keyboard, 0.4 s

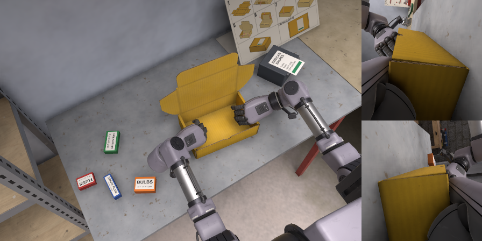R 133 998 587, -56 71 42, -71 -16 -69, 46, tips 14 -13 122, 21 53 119, 5 42 113, -10 37 109, -31 61 109. L -33 1002 522, -5 72 69, -96 15 -23, 38, tips 16 -1 124, 21 -55 117, 5 -52 114, -11 -50 112, -31 -62 109. Base. Camera 1028, -7 86 50, 100 8 0

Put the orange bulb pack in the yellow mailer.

R> d4 r53 s1 k2 e2 l2 z46 thumb 0 1 1 index 3 32 3 middle 0 40 6 ring -2 32 6 little -6 29 -4 L> a1 r54 s3 k3 l1 z56 thumb 0 10 -1 index 3 -27 4 middle 0 -32 5 ring -3 -31 4 little -5 -26 -2
